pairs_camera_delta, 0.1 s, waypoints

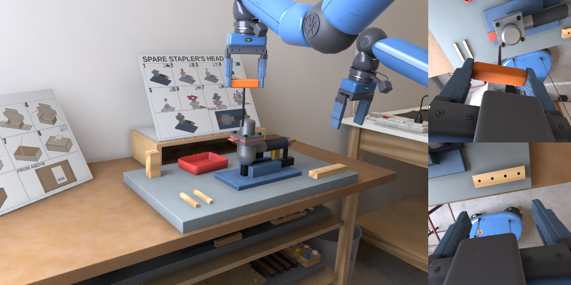R 378 -59 1059, -13 90 42, 83 -13 54, 94. L 79 -157 973, -2 96 27, 99 -1 11, 75. Base. Camera 419, 2 -96 -27

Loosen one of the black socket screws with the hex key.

R: position x=+0 y=+0 z=+0 rotation rx=-0.6 ry=+0.2 rz=-0.4 | L: position x=+9 y=+14 z=+0 rotation rx=-1.0 ry=+27.1 rz=+7.5 grip=-10 | base forward=+0 left=+0 turn_left=+0.0
